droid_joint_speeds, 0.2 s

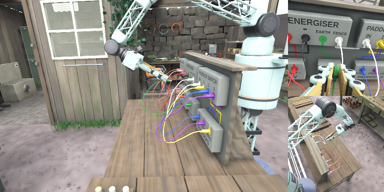R joints -9 64 77 17 96 11, 663 204 292, -85 16 -51, 17 98 2, 13. Torso joints 331. Camera 757 1141 494, 2 -95 -32, -100 -1 -4

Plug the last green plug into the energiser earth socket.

[-0.10, -0.22, 0.57, -0.33, -0.28, -0.26, 1.00, 0.000]
